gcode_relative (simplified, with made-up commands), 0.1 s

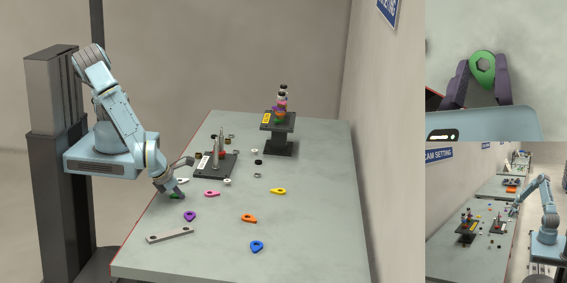R 419 -352 15, 46 35 -82, 61 -79 0, 34. Base. Camera 790 -1773 783, -17 91 -37, 98 20 2

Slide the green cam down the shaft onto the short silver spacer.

G91 G1 X0.6 Y2.1 Z15.0 A0.0 B0.0 C0.0 S24.4
